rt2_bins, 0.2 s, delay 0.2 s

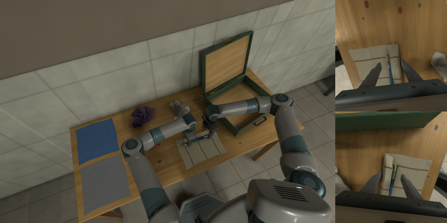R 558 -173 52, 0 0 -100, -100 0 0, 72. L 559 -23 52, -1 0 -100, 100 -1 -1, 72. Base. Camera 139 231 1168, 52 -16 -84, -36 -93 -4

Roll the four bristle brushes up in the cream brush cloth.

0 128 128 120 128 128 128 112 128 128 120 128 129 128 117 128 128 128
